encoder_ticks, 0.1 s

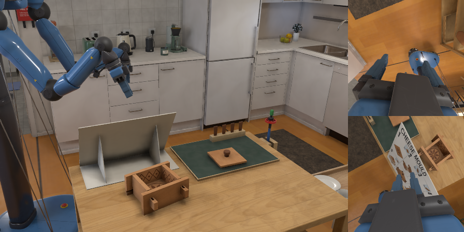R joints 3 32 104 0 -111 -13, 643 -243 350, 42 -2 -91, 16 -98 9, 24. L joints 26 18 97 0 -115 -26, 485 415 186, 0 0 -100, 0 -100 0, 94. Torso joints 835. Base. Camera 926 -1544 809, -6 92 -39, 100 7 1
2081,2408,3235,2050,787,1898,24,2346,2254,3155,2048,736,1750,94,835,0,0,2048

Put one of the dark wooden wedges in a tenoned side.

2077,2410,3229,2047,790,1900,24,2348,2258,3144,2049,741,1748,94,835,7,3,2049
